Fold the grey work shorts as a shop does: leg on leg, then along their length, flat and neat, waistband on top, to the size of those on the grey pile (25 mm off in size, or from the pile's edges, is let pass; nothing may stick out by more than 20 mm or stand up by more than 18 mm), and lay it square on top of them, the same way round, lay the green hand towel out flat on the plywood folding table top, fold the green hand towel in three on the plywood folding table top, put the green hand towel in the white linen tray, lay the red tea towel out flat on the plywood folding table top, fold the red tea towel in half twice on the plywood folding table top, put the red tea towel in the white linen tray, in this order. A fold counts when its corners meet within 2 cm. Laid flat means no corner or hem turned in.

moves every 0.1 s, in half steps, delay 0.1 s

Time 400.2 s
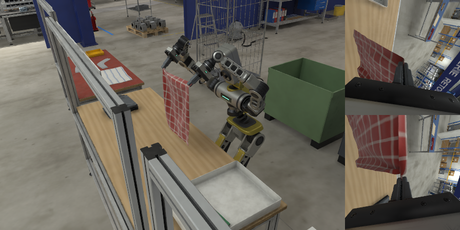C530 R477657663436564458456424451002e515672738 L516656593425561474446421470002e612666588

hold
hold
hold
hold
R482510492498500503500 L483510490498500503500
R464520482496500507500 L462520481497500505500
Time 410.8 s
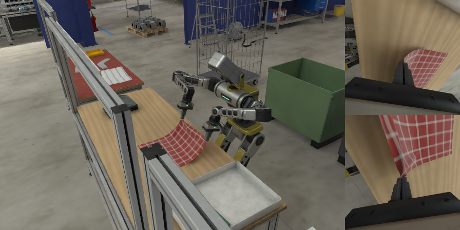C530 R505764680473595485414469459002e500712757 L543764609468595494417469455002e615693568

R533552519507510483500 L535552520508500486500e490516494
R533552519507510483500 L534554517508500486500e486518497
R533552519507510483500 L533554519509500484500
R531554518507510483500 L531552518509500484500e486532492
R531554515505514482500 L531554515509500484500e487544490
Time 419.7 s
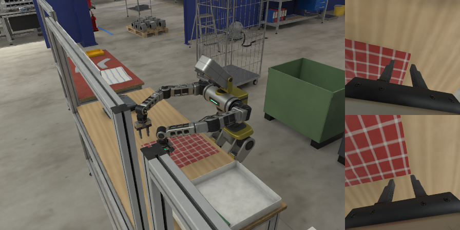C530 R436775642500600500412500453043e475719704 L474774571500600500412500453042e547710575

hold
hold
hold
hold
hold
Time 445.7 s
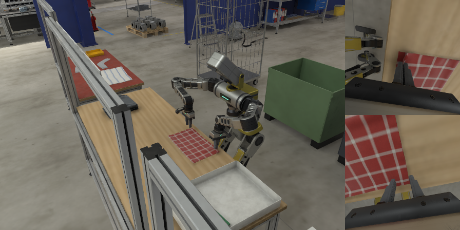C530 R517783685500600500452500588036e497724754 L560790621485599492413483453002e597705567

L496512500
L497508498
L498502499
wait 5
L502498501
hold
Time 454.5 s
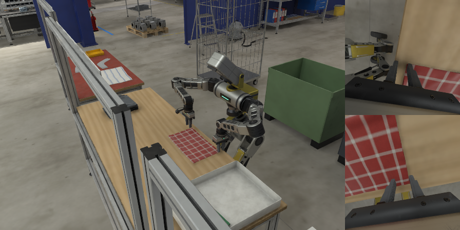C530 R517783685500600500452500588036e497724754 L569793619500600499412500453025e606713563

hold
hold
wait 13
R477498492 L496482500500504500503
R453494485 L491462500502508501506
R453494485 L481460505503520499500
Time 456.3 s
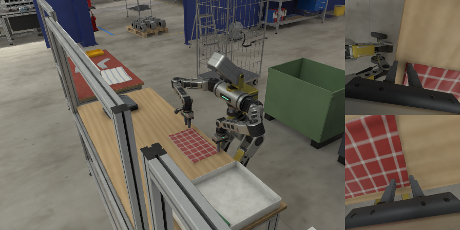C530 R513783683500600500452500588036e497724754 L568790619500600500411500455031e606712563

R466496488 L471468511501530498505
R469496490 L461470517498534499500
R471496491 L457472519500534500500
R482498495 L472482514502522501500
R494500499
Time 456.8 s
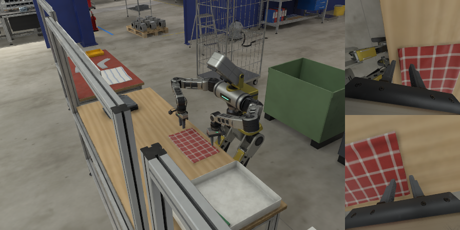C530 R504782680500600500452500588036e496724752 L559782623501600500402501481036e599706566

L500500500
R500500500
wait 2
B500500505
B500500517
B500500530
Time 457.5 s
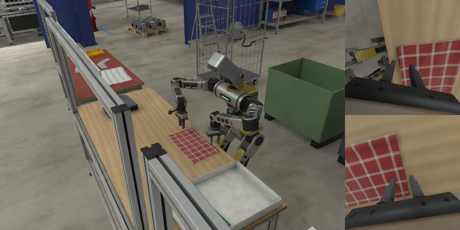C530 R504781680500600500452500588036e496724751 L559782623500600501402500482036e599706566

R501500498 B500500533
B500500523
hold
R499500502
hold
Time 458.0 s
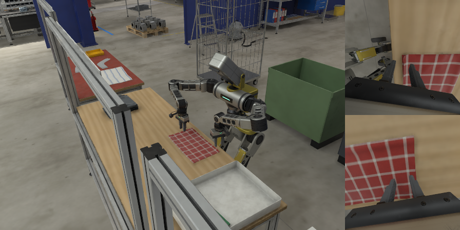C530 R505781671500600500445500583036e491724741 L565782619500600501404500473036e610706566

hold
hold
R476500493500502500500 L483494515500516500500
R453500487500504500500 L466488532500530500500
R446502487500504500500 L460488541500536500500
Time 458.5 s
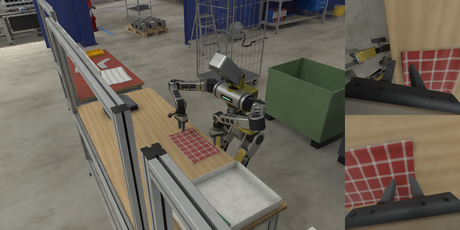C530 R503781670500600500445500584036e491724742 L563781620500600501402500478036e607706567

R449500487500504500500 L460490541500536500500
R454498486500504500500 L461492543499534502500
R456500487500504500500 L459494545500534500500
R461500490499504502500 L460494548500536500500
R467500492499504502500 L459496549502536501500e445496538
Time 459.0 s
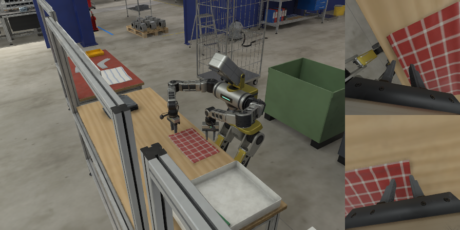C530 R488782666501600500449500586036e491724739 L551778633501600500401501515036e591705574

R472500495500504500500 L458498551502536501500
R478500497500504500500 L459498552499534502500
R484500499 L460500555499534502500
R490500500500502500500 L458500558500536500500
R495506504500502500500 L454502563500536500500
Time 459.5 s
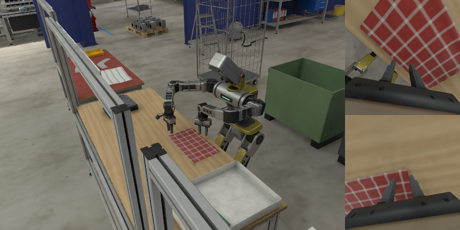C530 R482781665500600500452500588036e491724737 L540778648500600500412500548036e575705586

R497510505497502501500 L452506569498534499500
R498512506 L451512575498534499500
R498514503497500498500 L448514579500536500500
R498512503 L448518579500534500500
R498508503498500499500 L448520579498532499500
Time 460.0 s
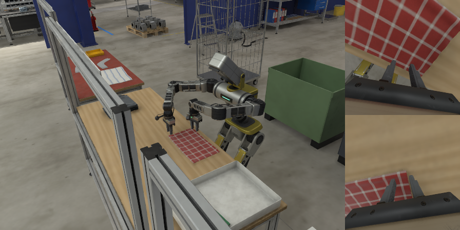C530 R481784666501600498453502588036e491725739 L527780666502600499431502572036e561710606

L451522578498532499500
R500502500 L455522573499530502500
L472514544499518502500e490528549
L491504513e498514513
L498500499
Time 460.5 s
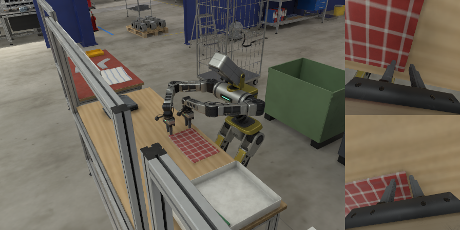C530 R481785667502600497453503588036e491726739 L516785686502600497453504588036e554718628

hold
hold
hold
R503512499 L502512501
R506522502 L503524502
R506528502498500499500 L505530503e501526496
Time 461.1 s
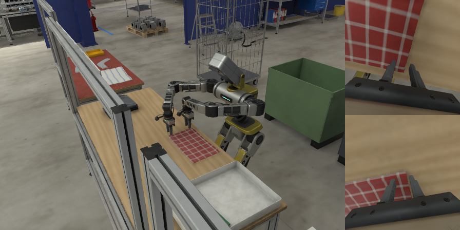C530 R481786667502600497453503588036e491726739 L516786686502600497452504588036e553718628

R505526503 L504526501502500501500
R503514502 L503516499
R502504501
hold
hold
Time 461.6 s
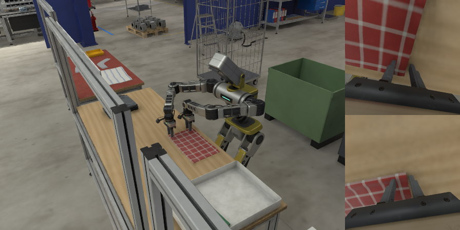C530 R482791667502600496453504588036e491728740 L516791686501600497452503588036e553723627

hold
R500502500 L499502502
R498504499 L499504502
R498506499 L502506501e500512500
R500506500 Le500514500
R500506500 L500504500
R500506500 L498506499498500499500
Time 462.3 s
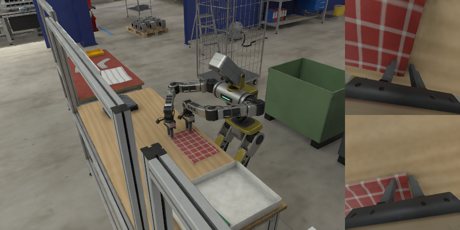C530 R482792667502600497453504588036e491728740 L517792686501600498452503588036e554724627

R500506500502498501500 L500508500e499512504
R500504500 Le500514500
R501504498 L500504500
R500504500 L500504500
R500506500 L500506500e501508498
